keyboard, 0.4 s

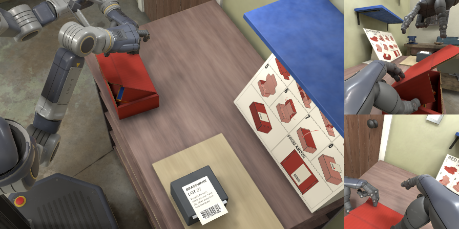R -135 894 812, -3 93 37, 89 -14 43, 96, tips 15 -12 123, 23 104 125, 6 107 125, -10 40 66, -21 39 60. L -162 1033 915, 0 62 -78, -82 44 35, 57, tips 32 -12 124, 24 -84 126, 7 -84 126, -10 -41 65, -21 -40 58. Base. Camera 1878, 0 84 54, 100 0 0

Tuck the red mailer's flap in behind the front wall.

R> a44 f45 w22 k6 e13 l2 L> w1 z7
